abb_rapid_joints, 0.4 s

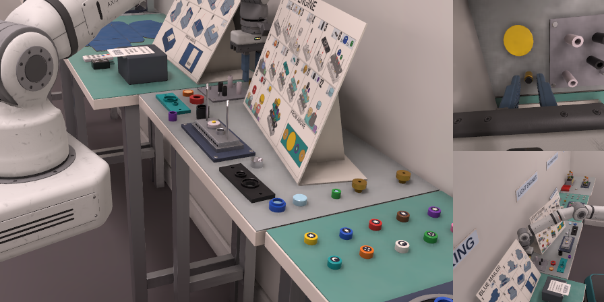R joints -20 68 43 0 68 -56, 762 250 30, 1 0 -100, -97 25 -1, 25. Torso joints 471. Base. Camera -191 -827 481, 57 70 -42, 78 -62 2
MoveAbsJ [-19.6,68.2,43.4,0.0,68.0,-55.8], vmax, fine, tool0;
g_MoveTo 24.9;
Set_torso [471.2];
Set_base [0.0,0.0,0.0];

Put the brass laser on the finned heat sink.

MoveAbsJ [-19.6,68.7,43.7,0.0,67.3,-55.8], vmax, fine, tool0;
g_MoveTo 10.9;
Set_base [-0.1,0.0,0.0];
